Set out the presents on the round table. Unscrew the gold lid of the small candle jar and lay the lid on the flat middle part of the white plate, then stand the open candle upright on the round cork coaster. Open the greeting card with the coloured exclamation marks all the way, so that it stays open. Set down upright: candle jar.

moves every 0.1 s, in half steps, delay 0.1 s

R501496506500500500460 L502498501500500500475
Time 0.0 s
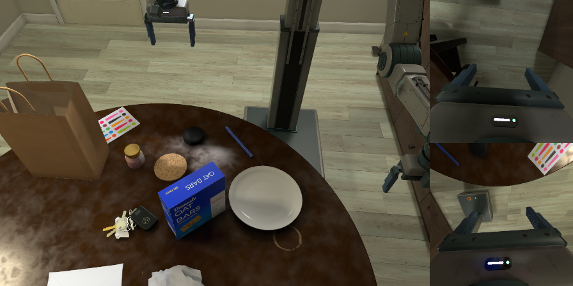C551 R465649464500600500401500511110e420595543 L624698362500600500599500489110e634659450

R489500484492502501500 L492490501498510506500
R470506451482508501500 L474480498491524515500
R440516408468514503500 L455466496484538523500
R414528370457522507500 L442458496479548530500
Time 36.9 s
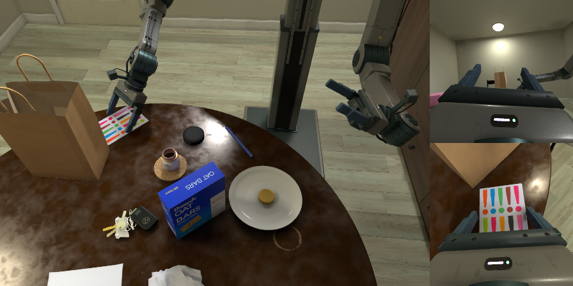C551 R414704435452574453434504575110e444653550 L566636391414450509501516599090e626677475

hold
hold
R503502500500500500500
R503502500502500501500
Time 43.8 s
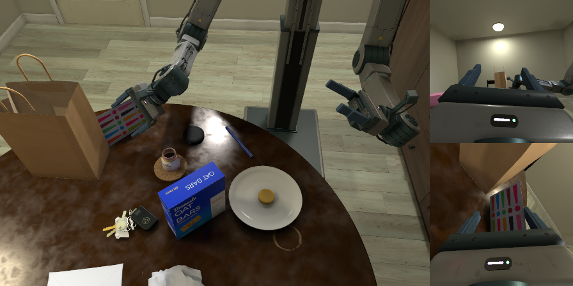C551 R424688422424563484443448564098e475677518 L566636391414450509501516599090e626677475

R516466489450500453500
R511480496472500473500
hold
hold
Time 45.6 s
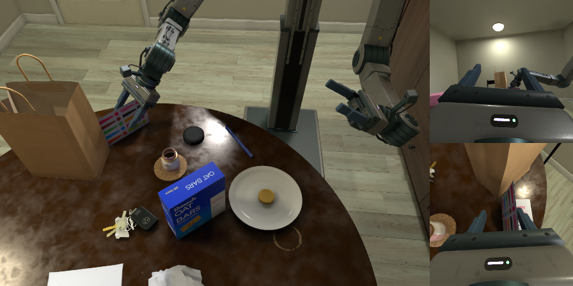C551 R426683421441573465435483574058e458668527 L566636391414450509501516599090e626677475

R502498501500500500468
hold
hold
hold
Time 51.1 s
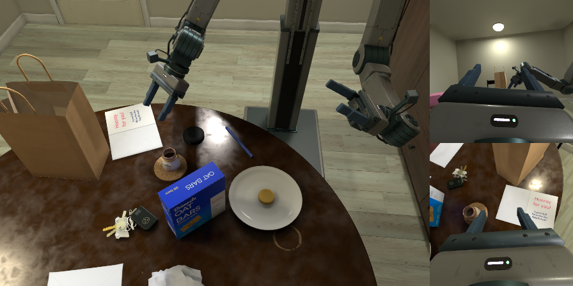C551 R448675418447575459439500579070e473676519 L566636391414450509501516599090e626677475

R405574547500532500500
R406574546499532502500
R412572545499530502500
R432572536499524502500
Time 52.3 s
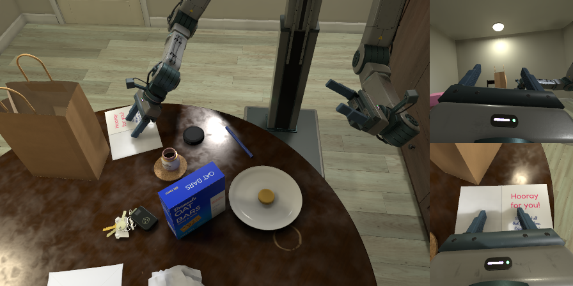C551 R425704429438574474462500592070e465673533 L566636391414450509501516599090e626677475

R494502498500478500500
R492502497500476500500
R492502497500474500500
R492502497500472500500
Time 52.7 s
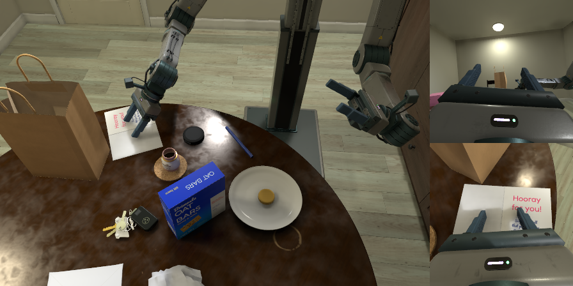C551 R424704428441574467451500587070e462671536 L566636391414450509501516599090e626677475

R492502497500472500500
R492502497500472500500
R494502495501472498500
R494502495503472500500
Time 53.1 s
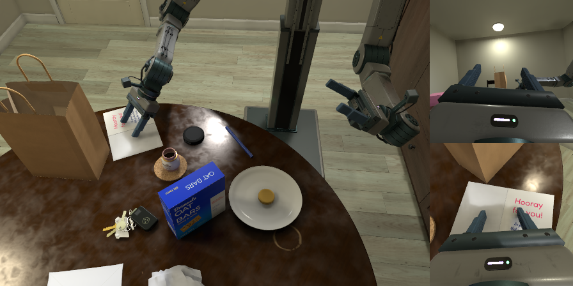C551 R423704428447574458439501579070e458668541 L566636391414450509501516599090e626677475

R495502496502474501500
R495502496500476500500
R497502498500480500500
R497502498500484500500
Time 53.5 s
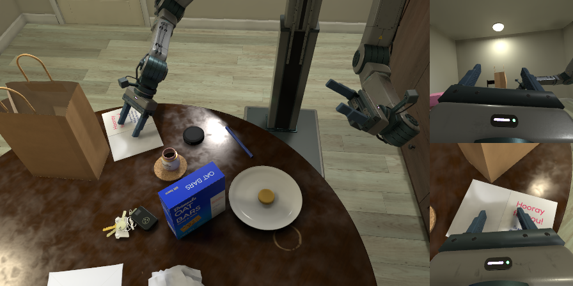C551 R422704427453574451428500569070e453664544 L566636391414450509501516599090e626677475

R498502499500488500500
hold
R499502502
hold
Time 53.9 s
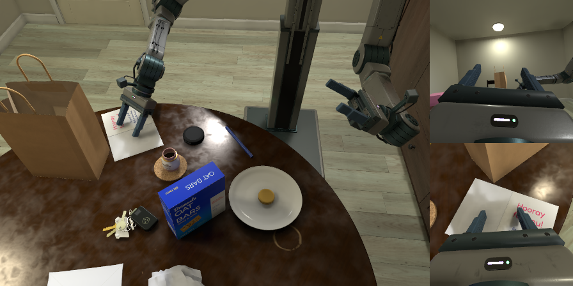C551 R422704426456574448424500565070e451661545 L566636391414450509501516599090e626677475

hold
R500482503
R500462503
R505440506
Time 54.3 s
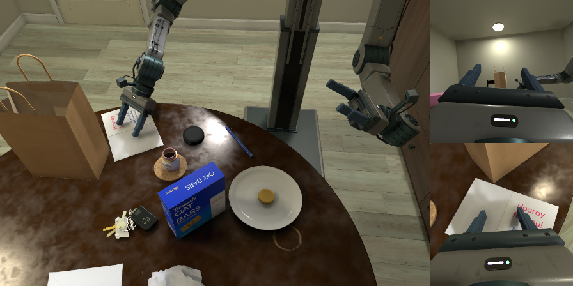C551 R422704427457574449424500565070e451661546 L566636391414450509501516599090e626677475

R515424514
R528408527
R537396537
R542388543
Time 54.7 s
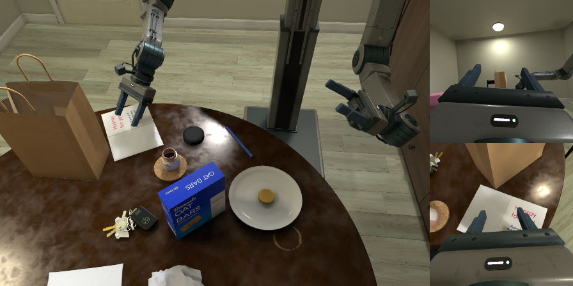C551 R424692429457574448424500565070e444654547 L566636391414450509501516599090e626677475

R542388543
R538398540
R533416533
R523446523
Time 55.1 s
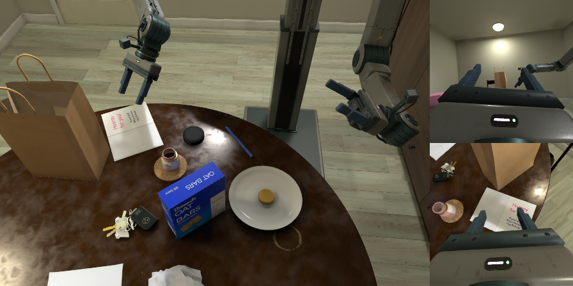C551 R430674435457574448424500565070e432634551 L566636391414450509501516599090e626677475

hold
hold
hold
hold
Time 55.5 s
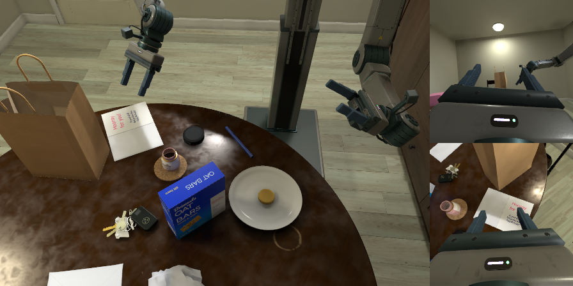C551 R432670437457574448424500565070e427622551 L566636391414450509501516599090e626677475

R482512501500508500521
R462528500500518500500
R437550496500530500500
R421562494500538500500
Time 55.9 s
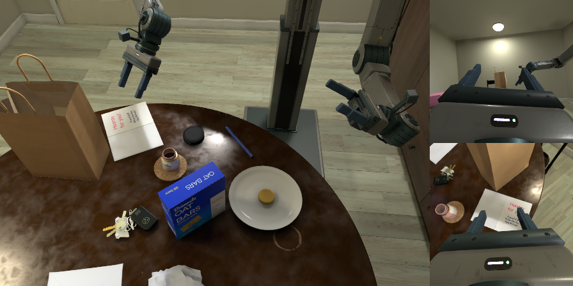C551 R429673437454574451427500569070e428626551 L566636391414450509501516599090e626677475

R412572495500542500500
R408576494500544500500
R410576496500544500500
R414576496502542501500
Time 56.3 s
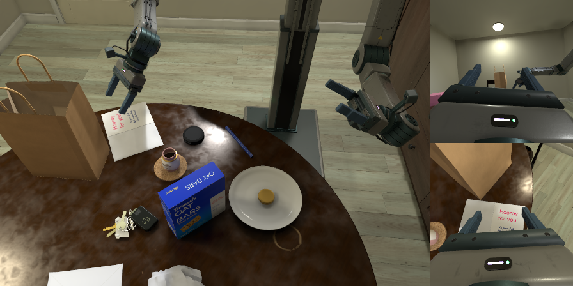C551 R414685436445575463445501584091e437644547 L565636391414450509501516599090e626677475

R434574500500534503500
R457572500500522503500
R479562501499512502500
R492548501
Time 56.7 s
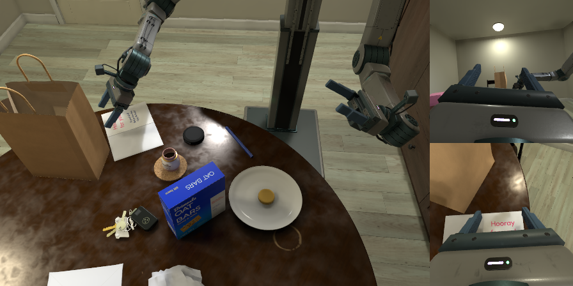C551 R403697435439575474461500592091e445656540 L566636391414450509501516599090e626677475

R498536503
R502528501
hold
hold
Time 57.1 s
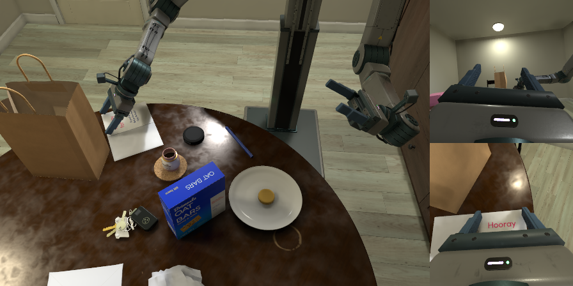C551 R402704435438574475462500593091e449660539 L566636391414450509501516599090e626677475

R502502497500496500500
R501502493500490500500
R499502489500486500500
R498502486500482500500
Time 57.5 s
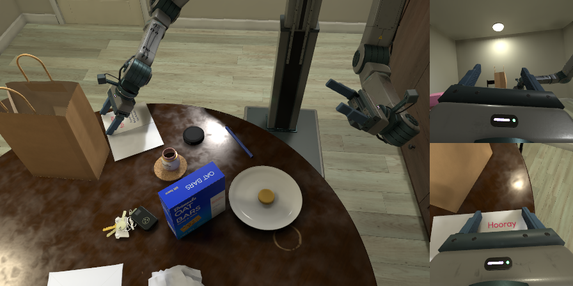C551 R403704435438574473460500592091e450661539 L566636391414450509501516599090e626677475

R498502483500480500500
R498502483501480498500
R495502484500482500500
R495502486500486500500
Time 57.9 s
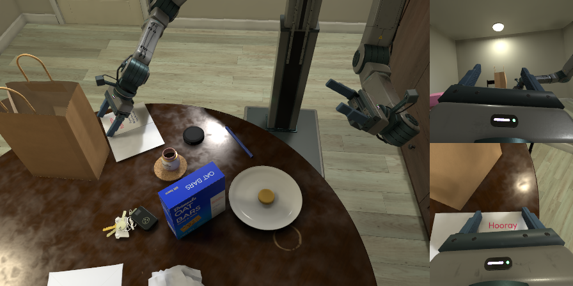C551 R402704432442574467450500587090e449660540 L566636391414450509501516599090e626677475

R497502490500490500500
hold
hold
hold
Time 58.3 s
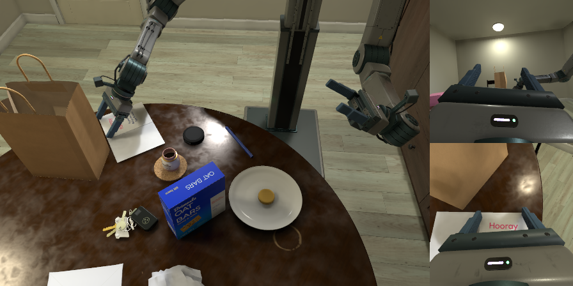C551 R402704430444574463446500584090e448659540 L566636391414450509501516599090e626677475

R498502499500496500500
R498502496500494500500
R498502493500490500500
R498502493500488500500
R496502492500486500500
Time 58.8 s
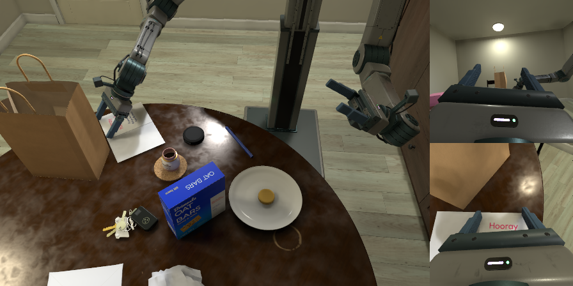C551 R401704430445574462443500582091e447658540 L566636391414450509501516599090e626677475

R496502492500486500500
R497502490500486500500
R497502490500484500500
R497502490500484500500
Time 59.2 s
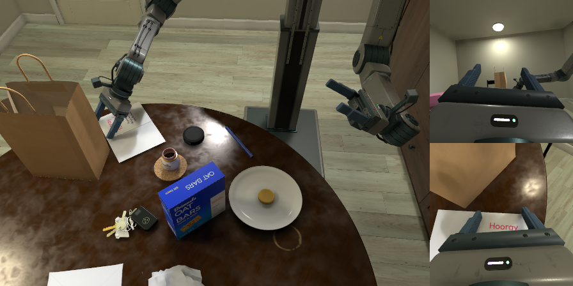C551 R401704428448574458437500578091e446657541 L566636391414450509501516599090e626677475

R497502490500486500500
R499502492500488500500
R499502492500490500500
hold
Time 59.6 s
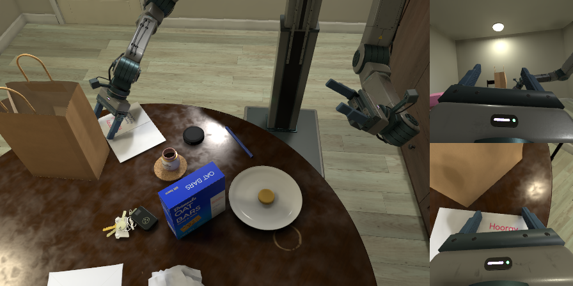C551 R401704427452574453431501572090e445655541 L566636391414450509501516599090e626677475

R500500497
hold
hold
hold
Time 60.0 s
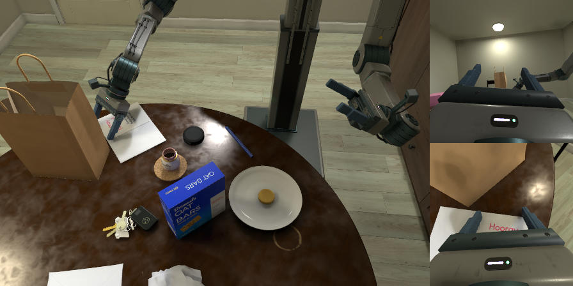C551 R401704427453574452429501570090e445655541 L566636391414450509501516599090e626677475

hold
R497500498
R494500495
R492500494
R489500494502500501500
R489500494
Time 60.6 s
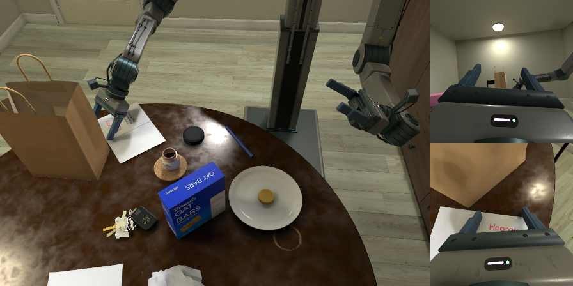C551 R400704426453574452429501570091e445655541 L566636391414450509501516599090e626677475

hold
hold
hold
hold
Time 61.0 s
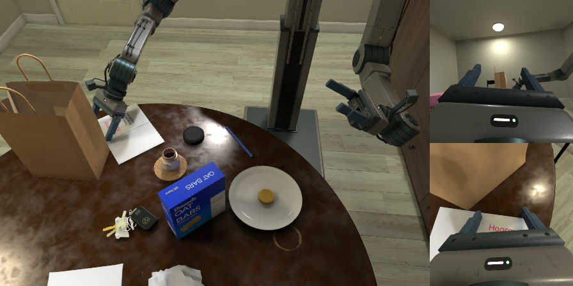C551 R399704425453574452428501570091e445655540 L566636391414450509501516599090e626677475

R499482502
R499464502
R506444505
R519432512500502500500
R536420525500506500500
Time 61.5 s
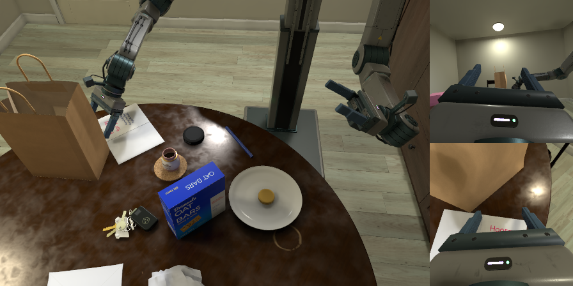C551 R399699425453574452429500570091e443653540 L565636391414450509501516599090e626677475

R550410537500510500500
R560404544500512500500
R564402548500512500500
R567402547500512500500
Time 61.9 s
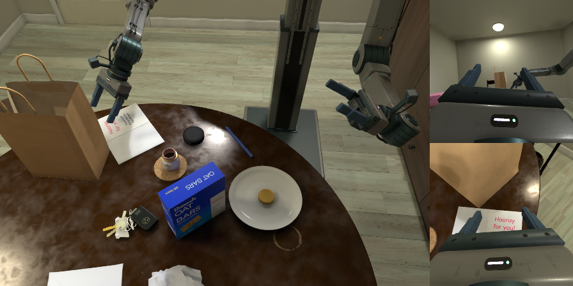C551 R406685431451574455433500574091e436643546 L566636391414450509501516599090e626677475

R566406546500512500500
R558416540500512500500
R547432534501510498500
R530456523
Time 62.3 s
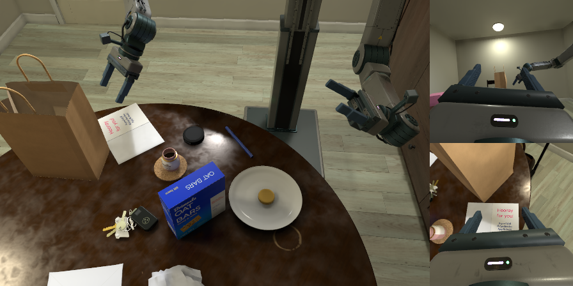C551 R416671437447574458438500578091e428626549 L566636391414450509501516599090e626677475

hold
R505490506
R502496504500500500500
hold
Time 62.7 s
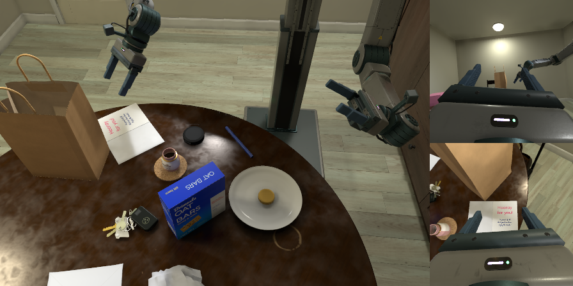C551 R419667439447574459439500579091e425617549 L566636391414450509501516599090e626677475

hold
hold
R503496502
hold
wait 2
